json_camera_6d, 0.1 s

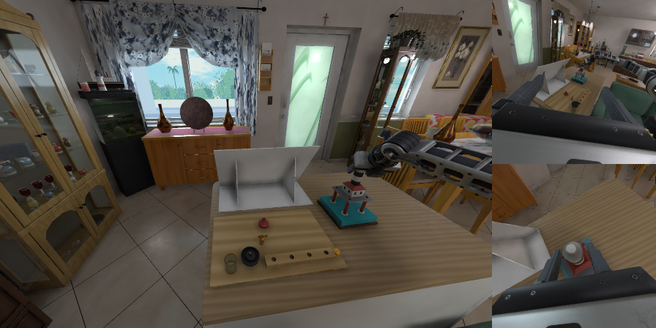R 413 26 599, 15 33 93, 98 9 -19, 49. L -308 5 202, 82 -19 54, 56 42 -71, 110. Base. Camera 494, 0 -89 -45
{"right": {"position": [0.413, 0.026, 0.599], "rotation": [0.150, -0.939, 0.310, 0.977, 0.094, -0.189], "gripper": 0.049}, "left": {"position": [-0.308, 0.005, 0.202], "rotation": [0.088, -0.887, -0.453, 0.564, 0.419, -0.711], "gripper": 0.110}, "base": [0.000, 0.000, 0.000]}

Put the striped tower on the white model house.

{"right": {"position": [0.413, 0.007, 0.589], "rotation": [0.150, -0.940, 0.306, 0.978, 0.095, -0.188], "gripper": 0.049}, "left": {"position": [-0.308, 0.005, 0.202], "rotation": [0.089, -0.887, -0.453, 0.564, 0.419, -0.711], "gripper": 0.110}, "base": [0.000, 0.000, 0.000]}
